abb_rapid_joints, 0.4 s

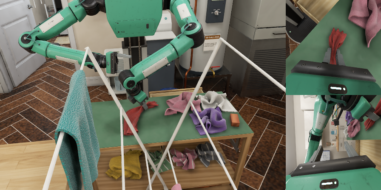R joints 35 62 -81 133 -103 -12 -133, 391 -61 1039, 39 92 -2, 15 -9 -98, 74. L joints 76 3 -110 73 -91 90 -165, 520 -1 856, -23 35 -91, 85 52 -1, 17. Torso joints 740. Base. Camera 1498 -81 1531, -85 7 -53, 10 99 -4
T_ROB_R: MoveAbsJ [35.5,61.8,-81.4,132.6,-102.8,-11.9,-132.8], vmax, fine, tool0;
T_ROB_R: g_MoveTo 73.9;
T_ROB_L: MoveAbsJ [76.2,2.5,-110.1,73.4,-90.9,90.1,-165.0], vmax, fine, tool0;
T_ROB_L: g_MoveTo 17.1;
Set_torso [739.6];
Set_base [0.0,0.0,0.0];

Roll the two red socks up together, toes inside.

T_ROB_R: MoveAbsJ [20.5,55.8,-73.0,131.1,-96.9,-23.3,-144.9], vmax, fine, tool0;
T_ROB_L: MoveAbsJ [76.1,2.4,-110.2,73.2,-91.0,90.1,-165.1], vmax, fine, tool0;
T_ROB_L: g_MoveTo 17.0;
